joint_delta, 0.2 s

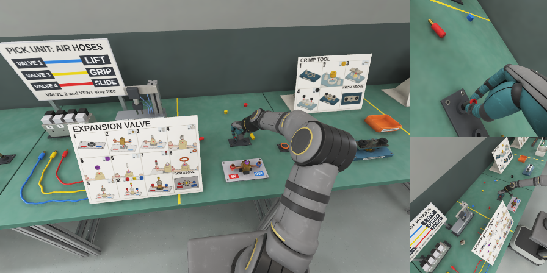R joints 37 39 29 94 13 22 -51, 583 -57 41, 1 0 -100, 93 37 1, 0, tips 13 29 105, 14 48 105, 5 37 60. Torso joints 503. Base. Camera 20 150 656, 69 -8 -72, -11 -99 0

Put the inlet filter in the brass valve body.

R572430566563524540445499t500503499i500497499m500500500 B500500500
